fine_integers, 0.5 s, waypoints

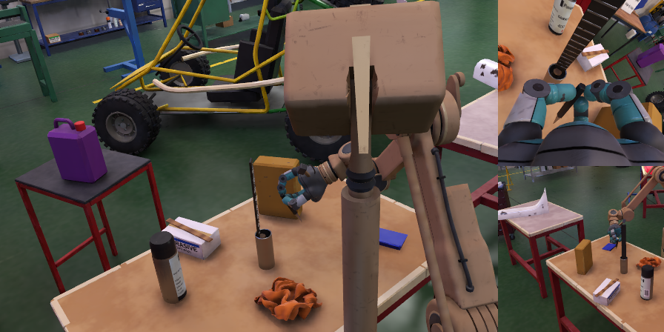R 522 352 201, -14 88 -44, 98 20 8, 13, tips 0 -19 109, 14 8 110, -13 8 110. Camera -568 233 891, 87 17 -47, 13 -99 -11
52196,35191,20058,-13278,-17104,-9167,1259,0,-1915,10913,1359,785,10972,-1319,762,10977

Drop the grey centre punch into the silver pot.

48283,39978,22028,-11371,-13030,-10993,54,0,-1375,10554,862,502,10504,-849,436,10493
